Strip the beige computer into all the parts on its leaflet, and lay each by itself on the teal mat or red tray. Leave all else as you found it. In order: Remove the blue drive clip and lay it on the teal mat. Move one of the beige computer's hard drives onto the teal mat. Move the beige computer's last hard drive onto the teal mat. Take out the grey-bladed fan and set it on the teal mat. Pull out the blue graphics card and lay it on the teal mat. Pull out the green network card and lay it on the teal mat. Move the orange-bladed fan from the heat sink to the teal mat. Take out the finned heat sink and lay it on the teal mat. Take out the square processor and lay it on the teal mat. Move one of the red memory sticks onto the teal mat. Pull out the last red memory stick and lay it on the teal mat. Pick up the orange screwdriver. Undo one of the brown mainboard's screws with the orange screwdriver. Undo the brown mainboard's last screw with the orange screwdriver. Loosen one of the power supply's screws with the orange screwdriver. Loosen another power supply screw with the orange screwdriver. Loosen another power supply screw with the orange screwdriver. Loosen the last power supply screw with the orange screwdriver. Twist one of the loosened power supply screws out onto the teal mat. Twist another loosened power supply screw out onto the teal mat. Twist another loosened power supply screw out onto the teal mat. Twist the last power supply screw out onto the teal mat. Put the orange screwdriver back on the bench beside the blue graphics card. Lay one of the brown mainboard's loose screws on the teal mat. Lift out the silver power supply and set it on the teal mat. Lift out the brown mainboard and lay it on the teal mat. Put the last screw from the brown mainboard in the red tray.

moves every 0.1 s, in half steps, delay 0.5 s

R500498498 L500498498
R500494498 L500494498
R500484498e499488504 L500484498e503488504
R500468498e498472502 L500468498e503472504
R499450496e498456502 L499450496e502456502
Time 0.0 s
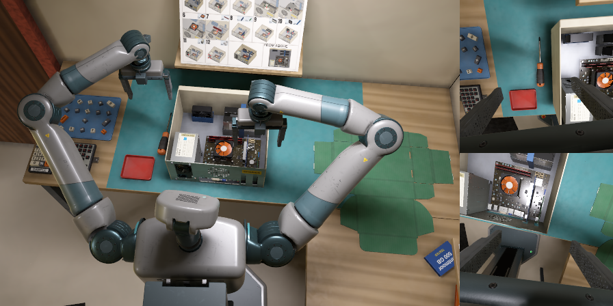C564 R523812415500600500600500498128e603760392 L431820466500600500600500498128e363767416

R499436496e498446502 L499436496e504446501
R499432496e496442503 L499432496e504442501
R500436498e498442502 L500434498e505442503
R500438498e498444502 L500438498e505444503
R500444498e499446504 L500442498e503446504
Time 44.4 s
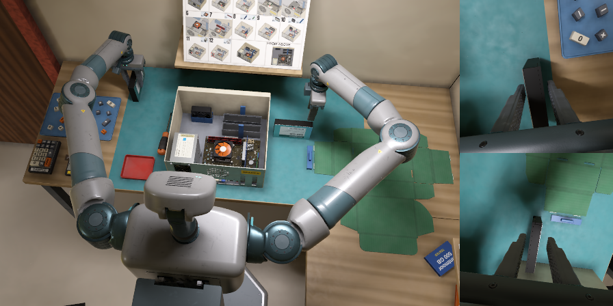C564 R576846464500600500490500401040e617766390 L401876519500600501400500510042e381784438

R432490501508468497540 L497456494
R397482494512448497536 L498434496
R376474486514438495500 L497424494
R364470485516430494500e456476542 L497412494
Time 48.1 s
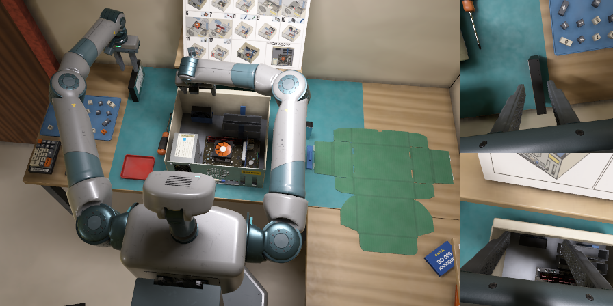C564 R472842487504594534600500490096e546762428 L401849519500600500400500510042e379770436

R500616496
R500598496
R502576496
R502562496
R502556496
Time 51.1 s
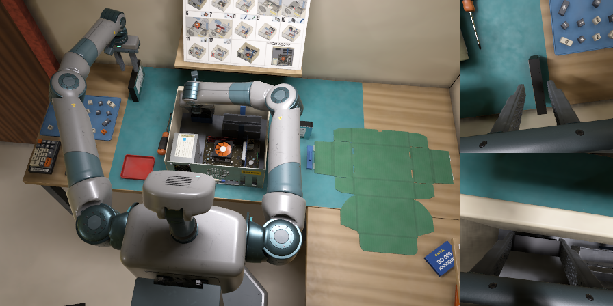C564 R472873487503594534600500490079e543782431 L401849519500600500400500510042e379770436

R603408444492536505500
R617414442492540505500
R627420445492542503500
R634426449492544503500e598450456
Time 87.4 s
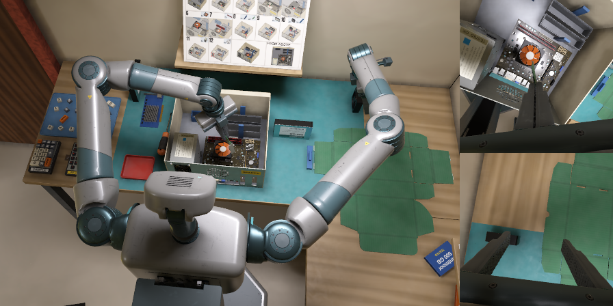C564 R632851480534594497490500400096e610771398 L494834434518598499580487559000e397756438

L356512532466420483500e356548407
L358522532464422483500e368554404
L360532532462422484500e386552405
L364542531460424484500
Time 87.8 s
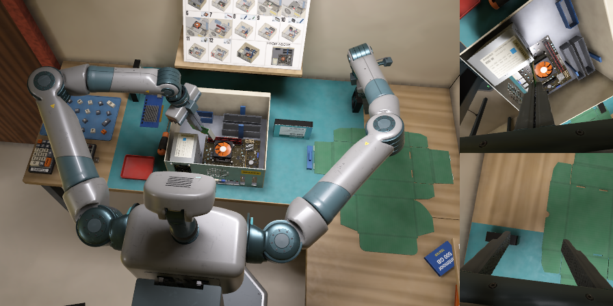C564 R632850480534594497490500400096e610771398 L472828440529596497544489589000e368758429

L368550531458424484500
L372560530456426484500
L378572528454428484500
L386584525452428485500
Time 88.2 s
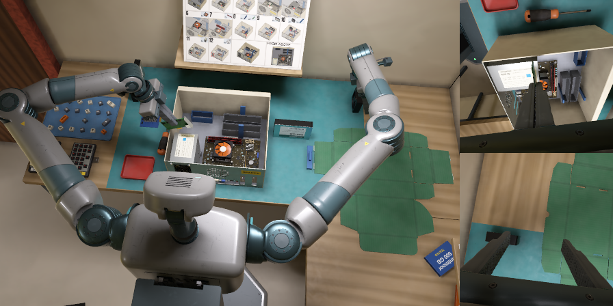C564 R632850480534594497490500400096e610771398 L450830445540591496501504600000e344765415

L398596522450430485500
L421612518448430485500e481548472
L447626511448432485500e493546489
L472634505447436487500e507550509
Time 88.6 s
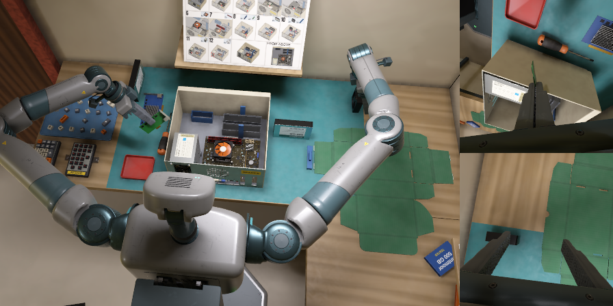C564 R632850480534594497490500400096e610771398 L429837450551586494463528589000e329774400

L488636501449442489500e514554519
L498616500459454490500e516550521
L502592498471468493500e516538521
L500564498e514528517
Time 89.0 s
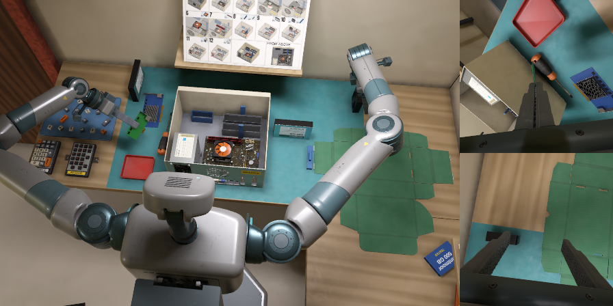C564 R632850480534594497490500400096e610771398 L412852455561579493437553557000e322783391

L500544496494490499500
L500524498498496500500
hold
hold
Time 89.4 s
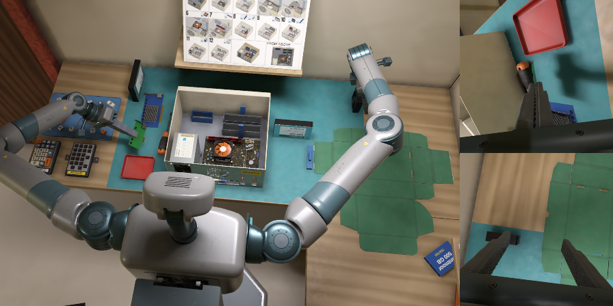C564 R632850480534594497490500400096e610771398 L409873456569572492429569518000e323790392

hold
hold
hold
L502498498
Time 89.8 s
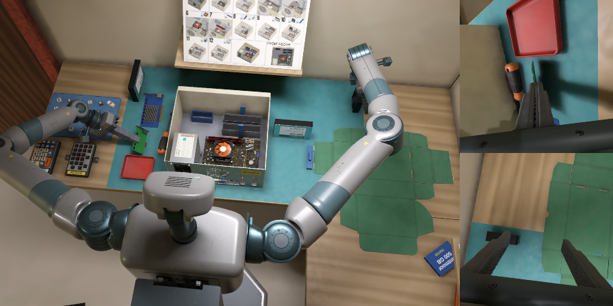C564 R632850480534594497490500400096e610771398 L409882455570571493430571507000e325794394

hold
L504498498
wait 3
L498496498500500500513
L494494499500500500526
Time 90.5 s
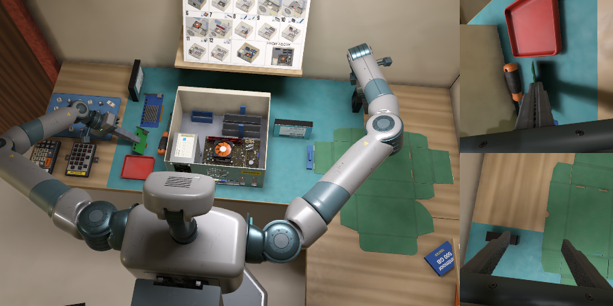C564 R632850480534594497490500400096e610771398 L409883455570571493430571507000e325794394

L492492499
L492492499500500500514
L492492499
L490494501
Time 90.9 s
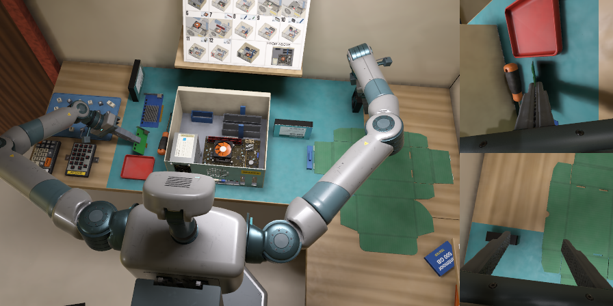C564 R632850480534594497490500400096e610771398 L409883455570571493430571507003e325794394

L486498501
L482502500
L480506500
L478508500
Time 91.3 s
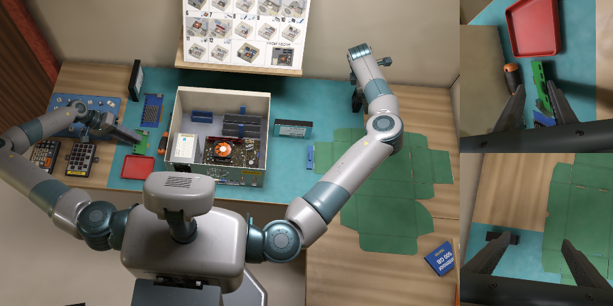C564 R632850480534594497490500400096e610771398 L408882455570571493430571507040e324794394

L478508500
L478508500
L484506500
hold
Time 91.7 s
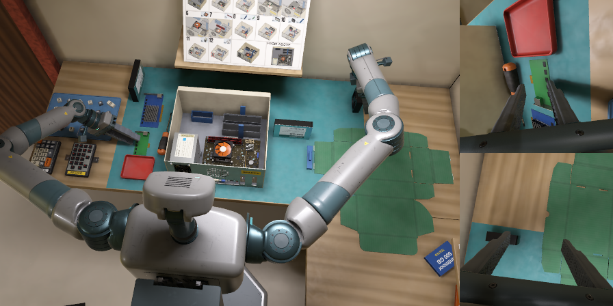C564 R632850480534594497490500400096e610771398 L406882456570571493430571507040e324794393

hold
hold
hold
R477492488498494502490 L496468498
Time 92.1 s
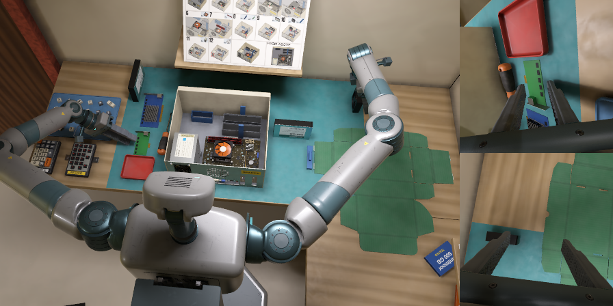C564 R632850480534594497490500400096e610771398 L402883456570571493430571507040e324795392

R450484481496488502500 L492434499
R413480468493476507500 L492396499
R386480461491468509500 L496374496
R369482454487460511500 L500372496
R363484453487456511500 L500386498e488460483
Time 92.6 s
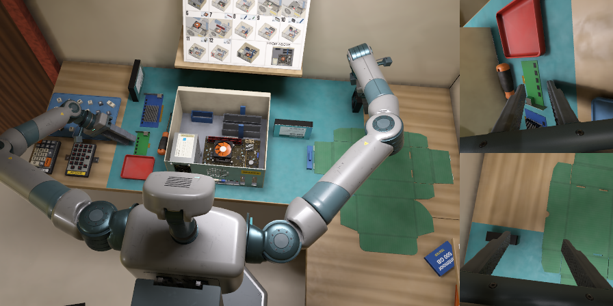C564 R632850480534594497490500400096e610771398 L401884456570571493430571507040e324795392

R359484455487454513500 L502422498
R357486454487454513500e490478505
R355484456487454513500 L502482496
R355484456487454513500
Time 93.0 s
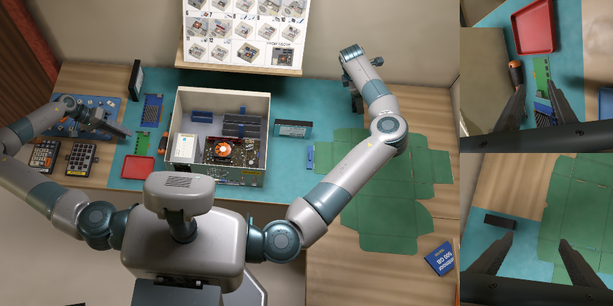C564 R621848477532595497501497400086e612768395 L400871456570571493430571507040e321790388

R355484456487454513500
R355484456489454513500
R355484458489452513500
R355484458491452513500e463488534
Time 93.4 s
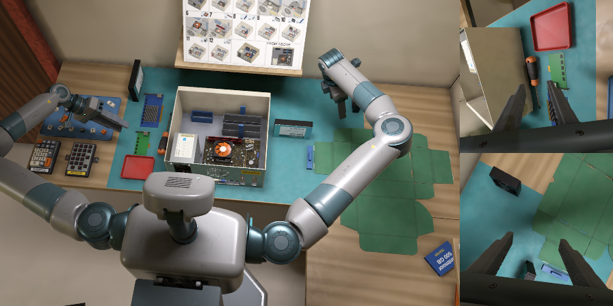C564 R599846470527596498525491404086e613765393 L400857456570571493429570507040e319785386

R355484458491452513500e456484538
R355484460493454513500
R355484460493454513500
R357488460493454513500
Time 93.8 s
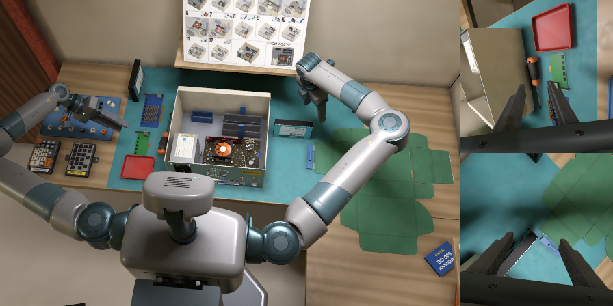C564 R576844464521598499549488413086e610762396 L400856456570571493430571507040e319785386

R357490458495452513500
R357492460495452513500e434496549
R355494460497452512500e428496549
R355498460497452512500e421502552
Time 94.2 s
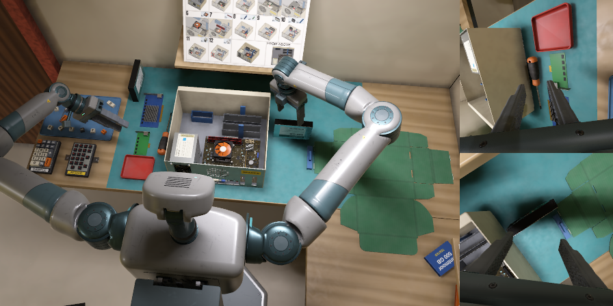C564 R553841458516599499570488430086e604760401 L400856456570571493430571507040e319785386

R357504460497452512500e417510552
R360510461497454512500e416514550
R374516464499460510500
R392520468501466510500
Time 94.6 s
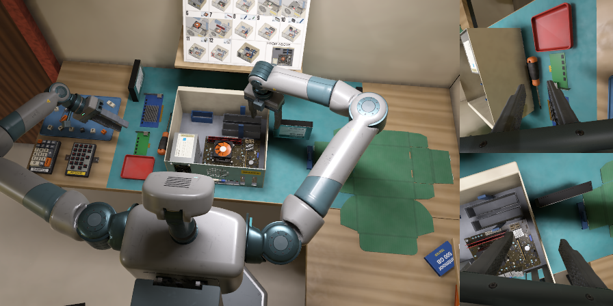C564 R530840452510599500586491450086e596759408 L400856456570571493430571507040e319785386

R429516477501478506500
R462510486
R487502493
R498500496500498502500
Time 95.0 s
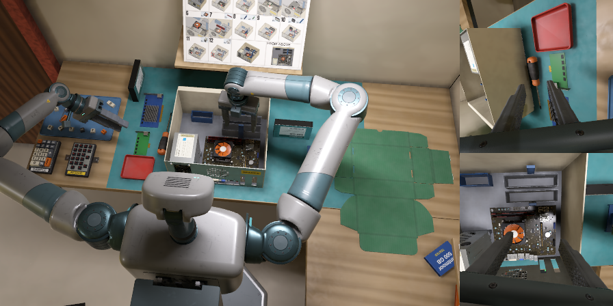C564 R507840446504600500597496475086e583759416 L400856456570571493430571507040e319785386

hold
hold
R502534496
R504570496
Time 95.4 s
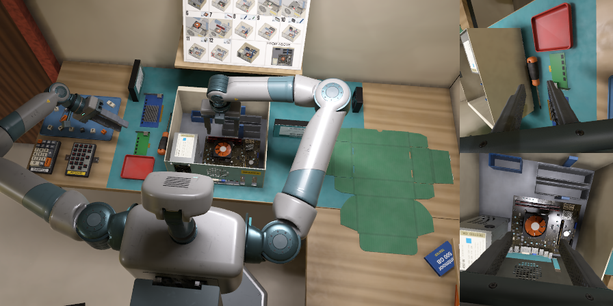C564 R494843442501600500599499489086e574761421 L400856456570571493430571507040e319785386

R504610496e495568515
R504630498500500502500e493578515
R504628496
R504612496
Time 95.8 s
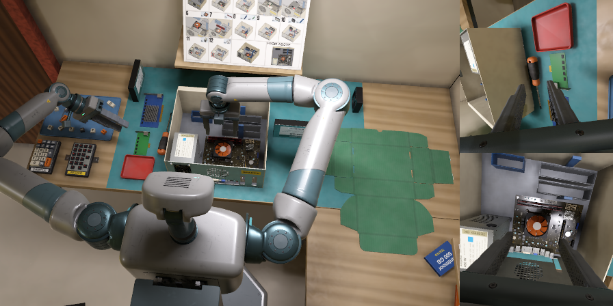C564 R493843442500600500600500490086e574761421 L400856456570571493430571507040e319785386

R504590496
R502570496
R502544496
hold
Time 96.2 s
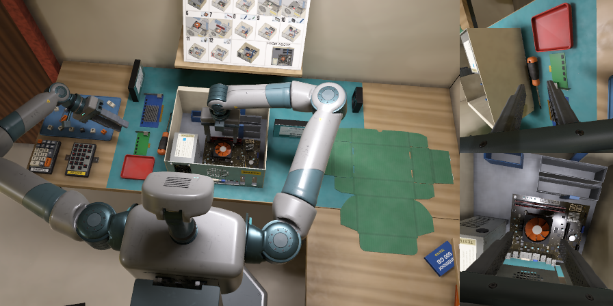C564 R493857442500600500600500490086e573770423 L400856456570571493430571507040e319785386

hold
hold
hold
hold
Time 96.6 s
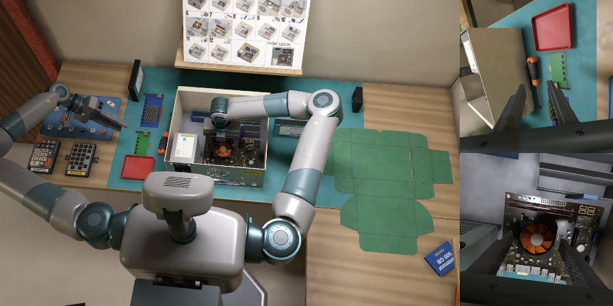C564 R493873442500600500600500490086e573780424 L400856456570571493430571507040e319785386

hold
R504498500
hold
hold
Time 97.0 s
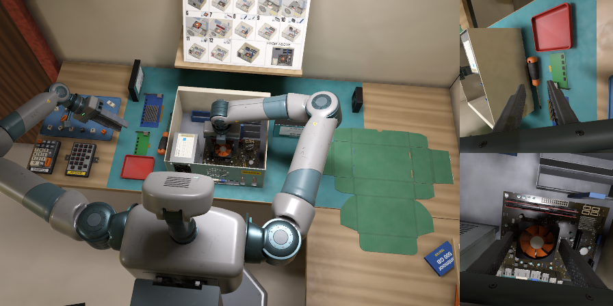C564 R493876442500600500600500490086e573782424 L400856456570571493430571507040e319785386

hold
R502500498500500500460
R502500498500500500460
R502500498500500500460
R504500498500500500490
R504500498500500500490
R504500498500500500490
hold
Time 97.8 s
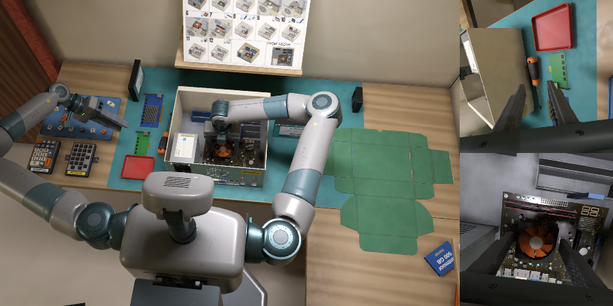C564 R494876442500600500600500490074e573782424 L400856456570571493430571507040e319785386

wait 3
R504488498
R504474498
R504446498
R504422498
R506396495
R513378493e519424484
R539376484e537420472
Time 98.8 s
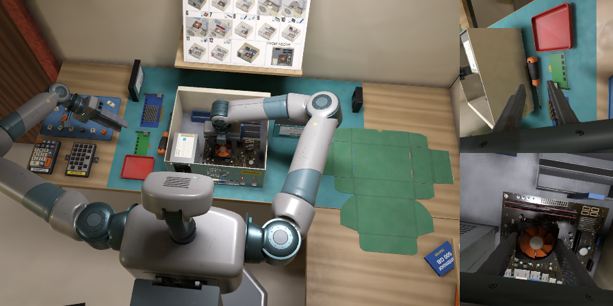C564 R494876442500600500600500490069e573782424 L400856456570571493430571507040e319785386

R564384472
R593406461
R612428453
R626450448
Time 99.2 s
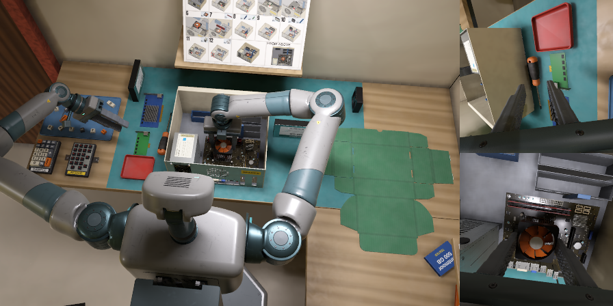C564 R494866442500600500600500490069e574776423 L400856456570571493430571507040e319785386

R633468445e616488412
R635482443e615496404
R635492443
R635502441
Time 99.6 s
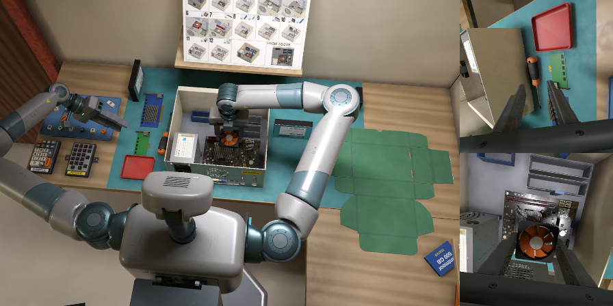C564 R502848439499600500600501490069e583764417 L400856456570571493430571507040e319785386

R635510441
R635520439e597532380
R633528439e592536373
R631536439e580540372
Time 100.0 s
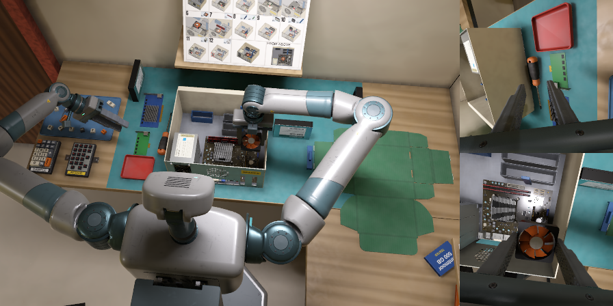C564 R522841431499600500600501490069e602761403 L400856456570571493430571507040e319785386

R627542439
R623552440
R619562442
R613574445
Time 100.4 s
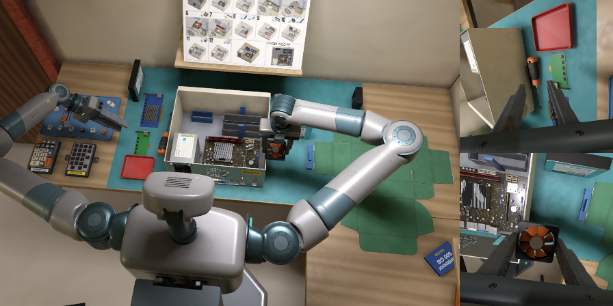C564 R543843422499600500600501490069e620765385 L400856456570571493430571507040e319785386

R605584448
R592598453
R578610458
R559620466
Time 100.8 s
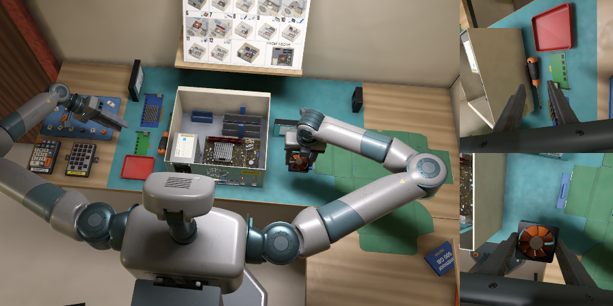C564 R563849413499600500600501490069e633772363 L400856456570571493430571507040e319785386

R542622476e504524483
R525606484
R511582491
R504558496
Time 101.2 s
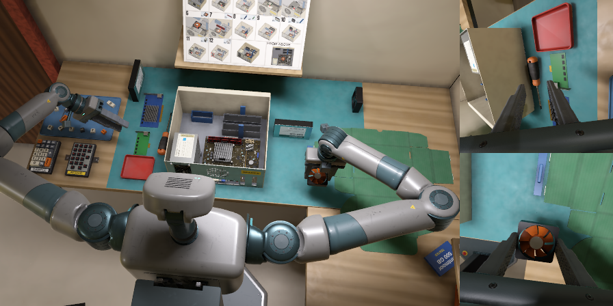C564 R580862405499600500600501490069e639781344 L401856456570571493430571507040e319785386

R500540498
R500524498
L500498498
hold
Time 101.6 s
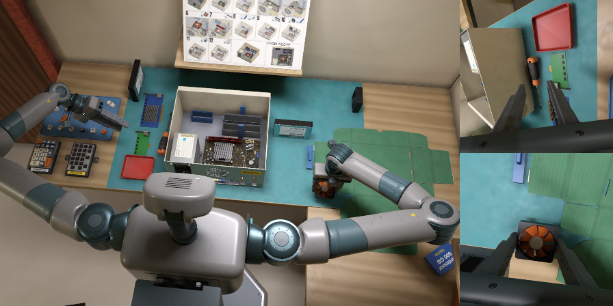C564 R588881400499600499600501490069e640785339 L401856456570571493430571507040e319785386

hold
hold
R500500498
hold
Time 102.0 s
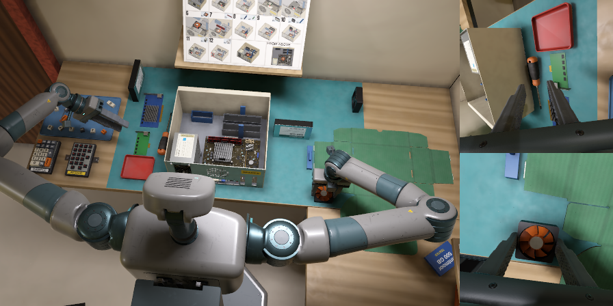C564 R589889400500600500600500490069e639787341 L401856456570571493430571507040e319785386

hold
hold
R500498498
hold
hold
hold
R500498498500500500516
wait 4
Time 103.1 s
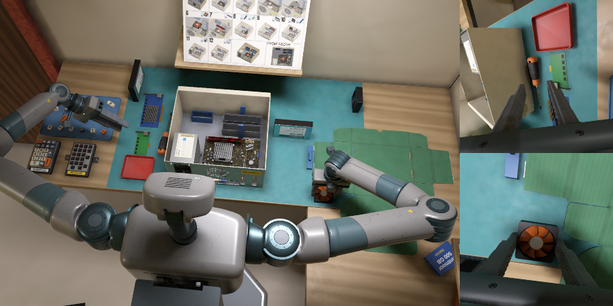C564 R589889400500600500600500490069e639787341 L400856456570571493430571507040e319785386

hold
hold
hold
R500500498
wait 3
R498472498 L504480498512512503540
R498442498 L512460499525524506540
R500404498 L532440497543544510534
R502380498 L554432495556560515500
R502374498 L580436492562572518500
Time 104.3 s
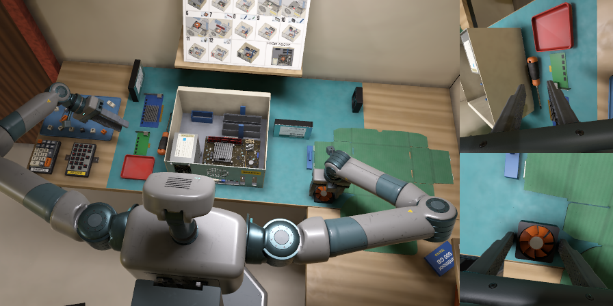C564 R589889400500600500600500490085e639787341 L400856456570571493430571507040e319785386

R502386498 L594446491564578520500
R500420496 L604460490562582518500e543468566
L609470487560584518500
L611478485556586519500
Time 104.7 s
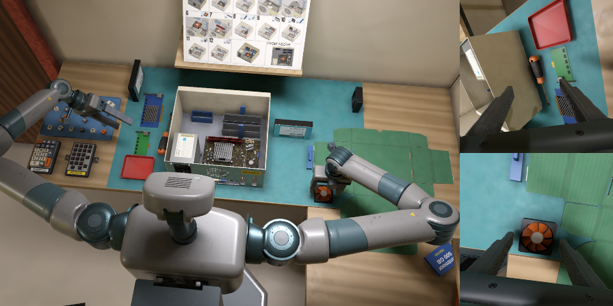C564 R588880400500600500600500490085e640786339 L403850456567574493430566527086e319784386

R500494498 L613482483554588519500
L613486481550590519500
L613490479546592520500e589466592
L613494479544592520500
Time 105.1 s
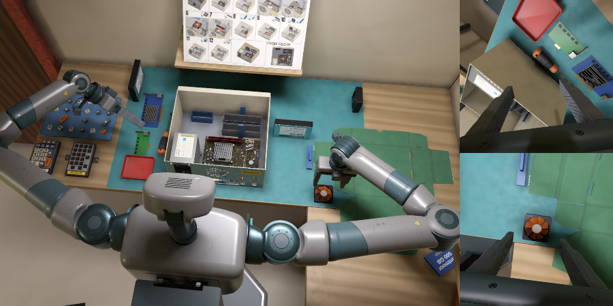C564 R588863400499600500600501490085e640783334 L418842455556583494446541573086e324779393

L612498477540594520500
L612500477538596520500
L612502475534596523500e633470588
L612502475532598521500e642468581
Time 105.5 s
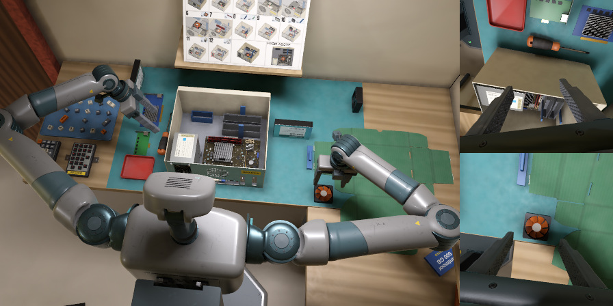C564 R589862400499600500600501490085e640783334 L435840453544590496486512598086e334775406

L610504475528598521500
L610504475524600522500
L610506475520600522500
L610506475516600523500
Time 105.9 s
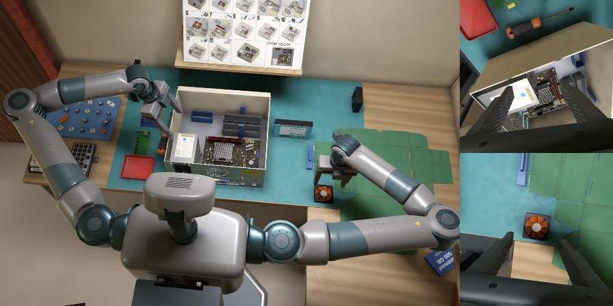C564 R589862400499600500600501490085e640783334 L453840450531595497537491592086e350770421

L608506475514600523500
L598506476510592521500e657490527
L584504480508578519500
L557502484503552512500
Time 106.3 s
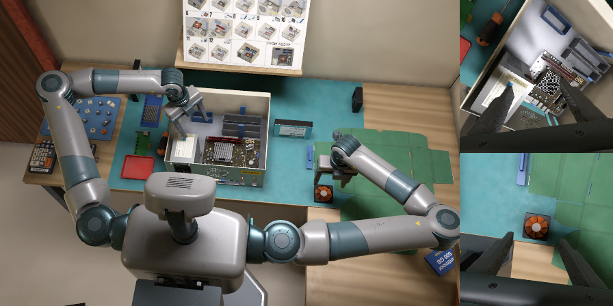C564 R589862400499600500600501490085e640783334 L471841446517598498581487558086e373765433

L529500491503528506500
hold
hold
hold
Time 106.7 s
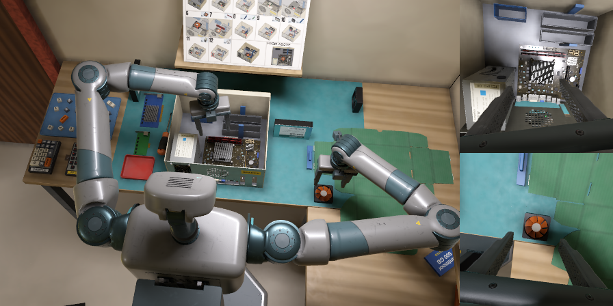C564 R589863400499600500600501490085e640783334 L488842443504600499600496508086e398763440

hold
L498528498
L496558498
L494594497
